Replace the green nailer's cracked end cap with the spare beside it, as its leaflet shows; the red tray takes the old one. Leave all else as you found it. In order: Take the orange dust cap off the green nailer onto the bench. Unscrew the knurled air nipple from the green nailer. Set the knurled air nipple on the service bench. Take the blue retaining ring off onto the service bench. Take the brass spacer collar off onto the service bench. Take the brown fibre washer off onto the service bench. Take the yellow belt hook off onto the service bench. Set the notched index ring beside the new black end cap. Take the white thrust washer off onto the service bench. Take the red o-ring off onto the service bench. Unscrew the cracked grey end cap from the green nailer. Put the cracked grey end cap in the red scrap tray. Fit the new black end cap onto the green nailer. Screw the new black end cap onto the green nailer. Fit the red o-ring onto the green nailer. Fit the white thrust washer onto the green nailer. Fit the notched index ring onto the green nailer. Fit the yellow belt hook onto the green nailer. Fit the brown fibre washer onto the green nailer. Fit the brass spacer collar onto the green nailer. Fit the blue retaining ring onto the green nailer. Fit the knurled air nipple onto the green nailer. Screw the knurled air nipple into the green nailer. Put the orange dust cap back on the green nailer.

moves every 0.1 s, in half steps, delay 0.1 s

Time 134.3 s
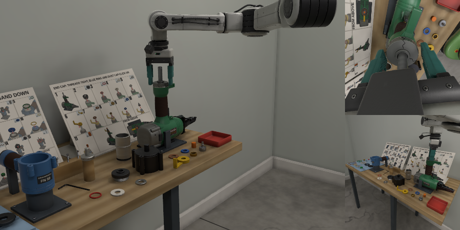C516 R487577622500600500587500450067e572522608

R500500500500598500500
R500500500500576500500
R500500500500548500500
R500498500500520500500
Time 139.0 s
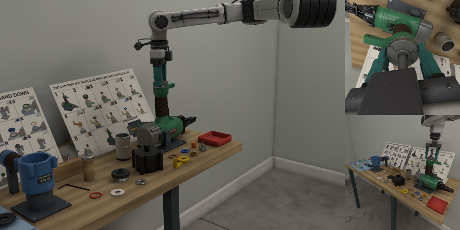C516 R487577622500600500482500402057e572511609

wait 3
R500498500500500500515
R500498500500500500510
hold
hold
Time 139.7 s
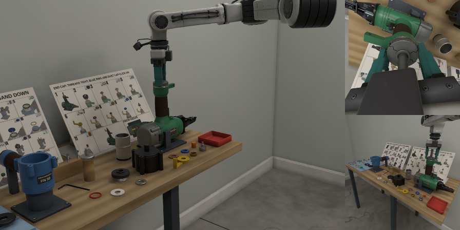C516 R487577622500600500483500401061e572511609

hold
hold
R500500500500512500500
R500500500500534500500
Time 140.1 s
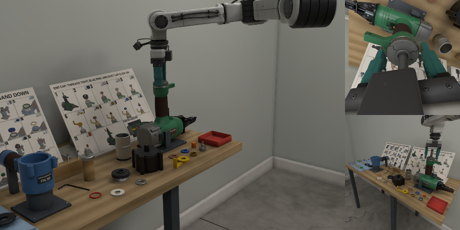C516 R487577622500600500480500402067e572511609

R502500499500562500500e504498500
R502500499500588500500
R500498500500602500500
R500498500500608500500e500502500
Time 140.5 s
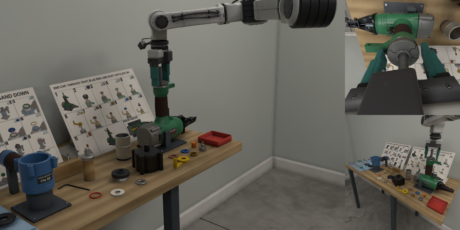C516 R487577622500600500436500423067e572512609

R502500499500610500500
R499500498500608500500e500500500
R499500498499608498500
R500498500499610498500
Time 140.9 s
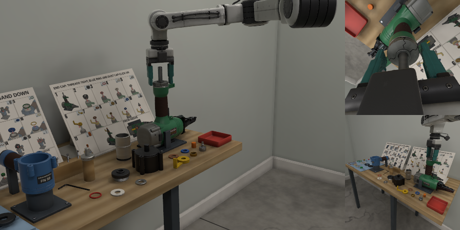C516 R487577622500600500400500493067e572512609

R500500500500610500500e502508499
R500500500500608500500
R500500500500608500500e500500500
R500500500500608500500
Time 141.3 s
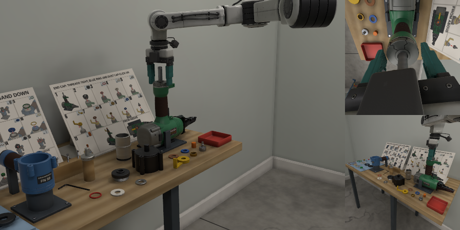C516 R487577622500600500426500567067e572514609

R502498499500610500500
R502498499500610500500e500508500
R500500500499608498500
R499500498499608498500
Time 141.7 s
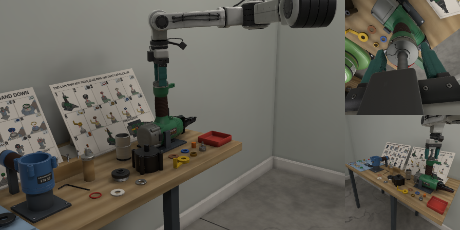C516 R487577622500600500508500600067e572516609

R499500498500610500500e497508499
R500498500500610500500
R501498502500608500500e502506499
R502500499500608500500
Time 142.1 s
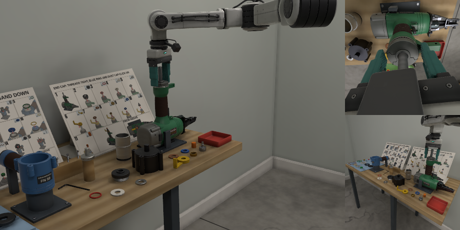C516 R487577622500600500571500571067e572518608

R502500499500608500500e502510499
R499500498500608500500
R500498500500610500500e499512498
R500500500500610500500
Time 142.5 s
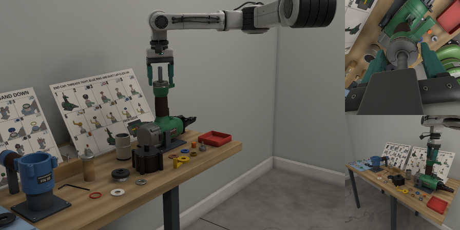C516 R487577622500600500600500498067e572520608

R500500500500608500500e499510498
R499500498500608500500
R500498500500598500500e499510498
R500500500500576500500
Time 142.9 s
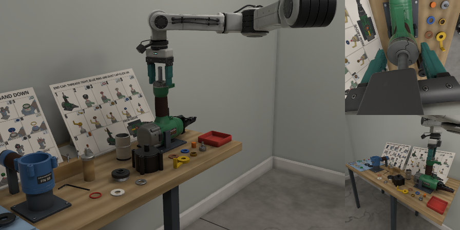C516 R487577622500600500568500427067e572523607

R500498500500548500500
R502500499500520500500
hold
hold
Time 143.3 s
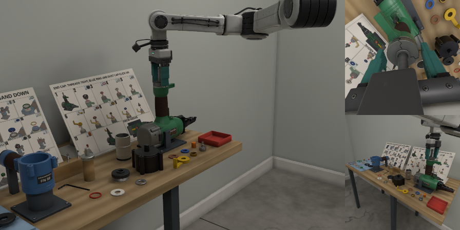C516 R487577622500600500544500410067e572524607

R500498500500500500460
R500498500500500500460
R500498500500500500460
R499500498500500500460
R500500500500500500460
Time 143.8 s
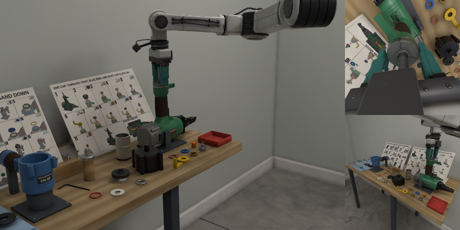C516 R487577622500600500544500410057e572524607

R500500500500500500490
R500500500500488500490
R500500500500466500490
R500500500500438500500e499488503
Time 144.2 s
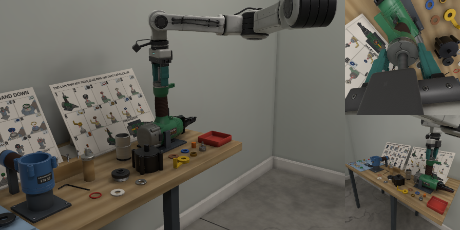C516 R487577622500600500554500416056e572524607

R500498500500412500500
R500498500500398500500e503482503
R499498498500392500500
R499498498500392500500e501484502
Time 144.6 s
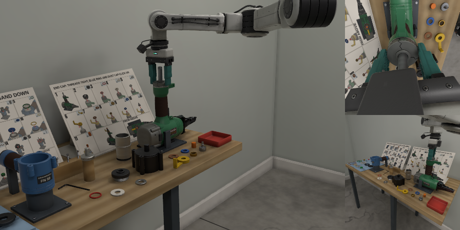C516 R487577622500600500592500462056e572521608

R499498498500392500500
R502498499500390500500e501490502
R502498499500390500500e505488502
R502498499500390500500
